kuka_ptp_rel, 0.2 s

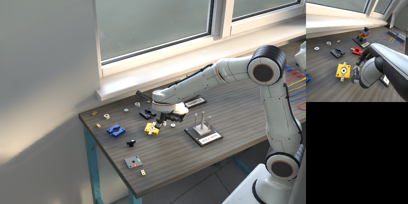R joints -16 14 117 -69 63 118, 607 4 52, 25 2 -97, 16 -99 2, 7, tips 25 46 155, 25 84 157, 9 64 89, -14 61 80, -31 59 73. Torso joints 348. Base. Camera -245 1021 1128, 54 -60 -59, -74 -67 0

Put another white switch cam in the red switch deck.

PTP_REL {A1 4.59, A2 4.49, A3 -7.02, A4 1.52, A5 6.71, A6 -0.49}
GRIP(0.0)
